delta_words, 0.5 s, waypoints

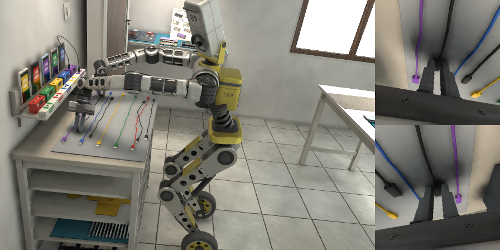R -406 767 1809, -5 91 42, -100 -6 1, 15. L -411 767 1364, -6 91 -42, 100 6 -1, 11. Base. Camera 792, 6 45 89, 99 -13 0

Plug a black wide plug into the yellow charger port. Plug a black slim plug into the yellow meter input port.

R right 2 up 85 near 58 tipnear 20 cw 19 tipleft 19 close 15 L right 11 up 72 away 21 tipaway 20 ccw 19 tipleft 19 close 11 B500500500
